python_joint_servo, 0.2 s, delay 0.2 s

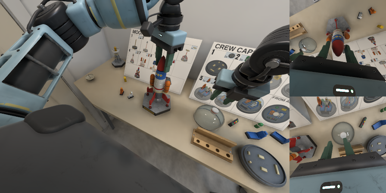R joints 137 28 -96 101 -90 84 -107, 541 -96 159, 26 1 -97, 1 -100 0, 35. L joints 136 30 -82 90 104 -105 -149, 522 142 240, 0 0 -100, 53 85 0, 47. Torso joints 364. Base. Camera 197 38 442, 57 32 -75, 49 -87 0
right.servo_j([2.386, 0.489, -1.682, 1.771, -1.563, 1.464, -1.870])
right.gripper.move(0.035)
left.servo_j([2.368, 0.521, -1.435, 1.574, 1.813, -1.835, -2.603])
left.gripper.move(0.047)
torso.move(0.364)
base.move(0.000, 0.000, 0.000)

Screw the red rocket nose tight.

left.servo_j([2.429, 0.528, -1.522, 1.577, 1.862, -1.781, -1.772])
